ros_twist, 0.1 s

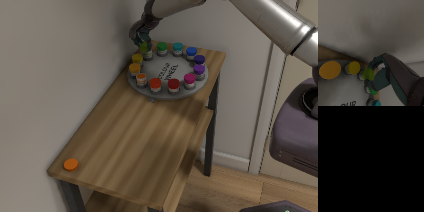R 769 -180 84, -4 -26 -96, 99 -17 0, 35, tips 15 20 124, 24 70 126, 6 70 125, -10 43 56, -22 42 51. Base. Camera 11 785 848, 44 -60 -66, -83 -56 -4

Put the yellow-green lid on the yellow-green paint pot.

twist: {linear: {x: 0.005, y: -0.011, z: -0.016}, angular: {x: 0.00, y: 0.00, z: 0.00}}
gripper: {position: 0.020}
thumb: {thumb_x: 0.000, thumb_y: 0.000, thumb_z: 0.000}
index: {index_x: 0.000, index_y: 0.000, index_z: 0.000}
middle: {middle_x: 0.000, middle_y: 0.000, middle_z: 0.000}
ring: {ring_x: 0.000, ring_y: 0.000, ring_z: 0.000}
little: {little_x: 0.000, little_y: 0.000, little_z: 0.000}
cmd_vel: {linear: {x: 0.000, y: 0.000}, angular: {z: 0.00}}
